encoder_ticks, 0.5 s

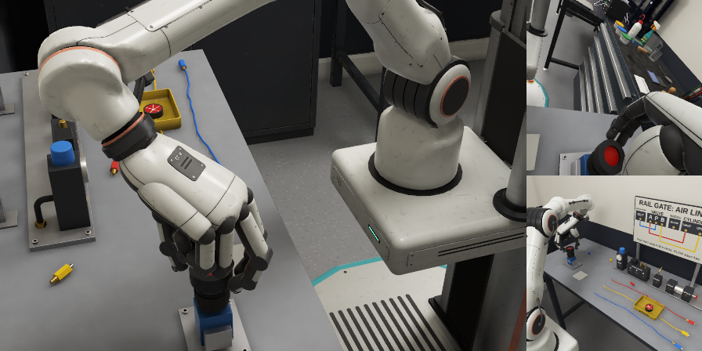R joints -23 32 69 -10 121 -163, 523 312 128, 1 0 -100, -80 59 0, 58, tips 22 27 177, 34 106 178, 9 106 178, -14 57 94, -30 56 84. Torso joints 361. Camera 677 1017 786, -25 -77 -59, -95 30 0
1785,2413,2832,1933,3430,193,58,22,27,177,34,106,178,9,106,178,-14,57,94,-30,56,84,361

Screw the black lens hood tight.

1785,2413,2832,1933,3430,198,45,21,34,177,34,99,178,9,100,178,-14,57,94,-30,56,84,361
